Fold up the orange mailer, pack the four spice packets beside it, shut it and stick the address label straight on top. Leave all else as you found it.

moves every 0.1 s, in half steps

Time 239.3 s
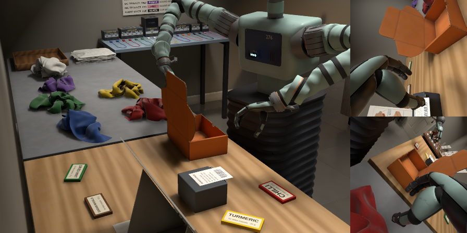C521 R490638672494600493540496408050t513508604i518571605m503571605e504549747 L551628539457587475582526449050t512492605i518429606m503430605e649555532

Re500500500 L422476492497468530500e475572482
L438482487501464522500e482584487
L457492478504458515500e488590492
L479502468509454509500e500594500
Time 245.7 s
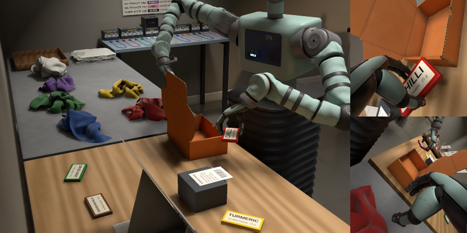C521 R490638672494600493540496408050t513508604i518571605m503571605e505550747 L543643569493598480596501472050t513493605i518430605m503429605e635622546

L442494581502560501500e425500500
L446496570502562501500e427496501
L448500564502564501500e428494504
L451500559502564501500e428492508
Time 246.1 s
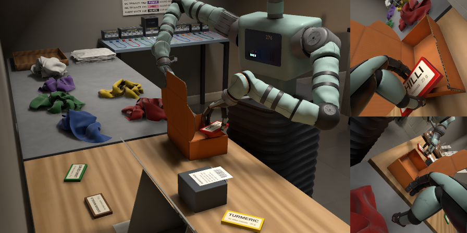C521 R490638672494600493540496408050t513508604i518571605m503571605e505550747 L531643585486598485573500432050t513493605i518430605m503429605e619621546

L451500552502564501500
L452504546502562501500
L456504537502558501500
L475502521501536503500
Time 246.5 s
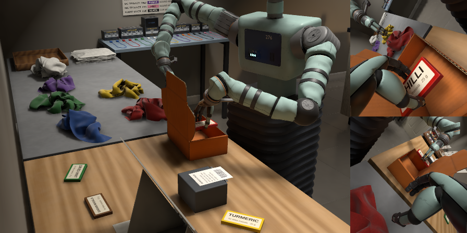C521 R489638672494600493540496408050t513508604i518571605m503571605e505549747 L520645594481598494537501407050t513493605i518430605m503429605e602618549

hold
L504496500
hold
hold
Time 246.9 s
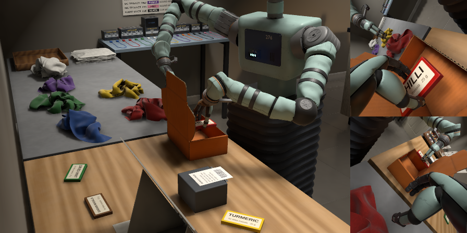C521 R490638672494600493540496408050t513508604i518571605m503571605e505549747 L520645594480598494535502406050t513493605i518430605m503429605e601618550

hold
L501498498
hold
L504498497
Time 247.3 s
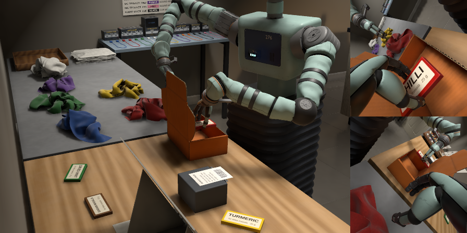C521 R490638672494600493540496408050t513508604i518571605m503571605e505549747 L520645594480598494535502406050t513493605i518430605m503429605e601618550

hold
hold
hold
L498526510
L494556517
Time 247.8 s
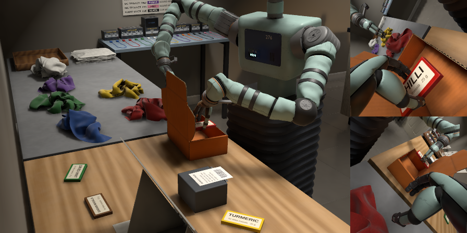C521 R490638672494600493540496408050t513508604i518571605m503571605e505549747 L520648595480598494535502406050t513493605i518430605m503430605e601619551

L498568514e505538533
L502568505e510538531
L504562502500500500500e510530527
L504552500
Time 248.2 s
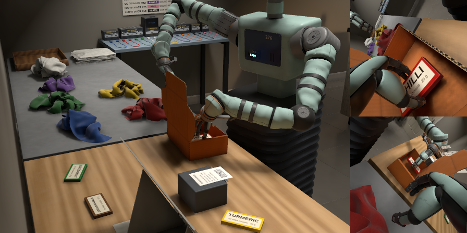C521 R490638672494600493540496408050t513508604i518571605m503571605e505550747 L519663597480598494535502406050t513493605i518430605m503430605e603627557

L503538499
L503524499
L503510499
hold
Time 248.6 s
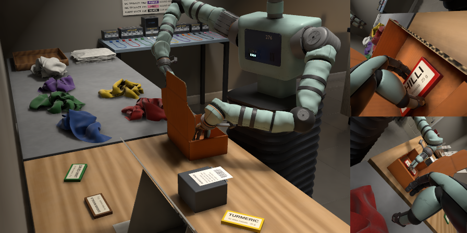C521 R490638672494600493540496408050t513508604i518571605m503571605e505550747 L519669596480598494535502406050t513493605i518430605m503430605e604629560

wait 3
Lt501491500i499505500m500503500
Lt500501500i500501500m500501500
Li500499500m500499500
Lt500501500i500498500m500498500
Lt500501500i500498500m500497500
Lt500502500i500497500m500497500
L502498501t500505500i500494500m500494500
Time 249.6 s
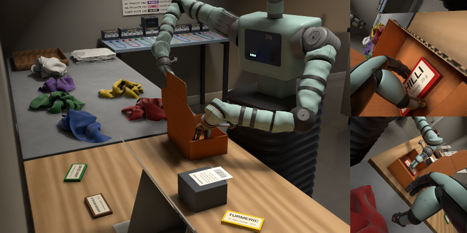C521 R490638672494600493540496408050t513508604i518571605m503571605e505550747 L519669596480598494535502406056t513496605i518427605m503426606e604629560

Lt500504500i500495500
Lm500497500
hold
hold
hold
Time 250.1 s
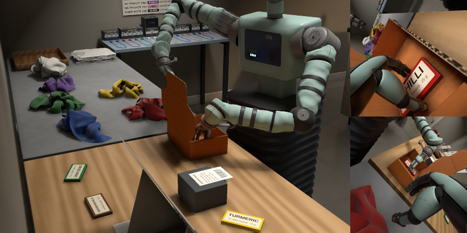C521 R490638672494600493540496408050t513508604i518571605m503571605e505550747 L519670596480598494535502406065t513500605i518422606m503422606e604629560

L503466499t500505500i500494500m500494500
L503432499
L502406501
L503394499
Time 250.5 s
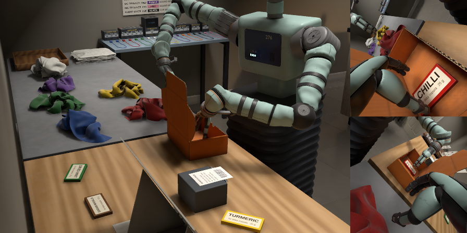C521 R490638672494600493540496408050t513508604i518571605m503571605e505550747 L519654597480598494535501406076t513505605i518416605m503416606e602624555

L504414497503490499500
L507444490504476497500e501482483
L520468463505460494500e528494482
L532484436508448493500e554498474
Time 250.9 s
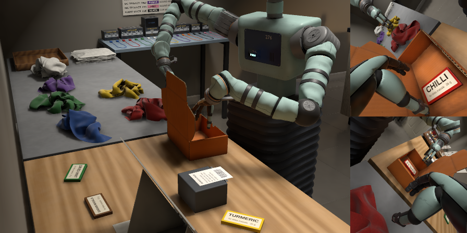C521 R489638673494600493540496408050t513508604i518571605m503571605e505549747 L522643591485599493556502417076t513505605i518416605m503416606e604619549

L544490410508442493500e572496468
L551492391506440492500e581490467
L552494383506440492500e582484472
L552496383506440492500e579482477
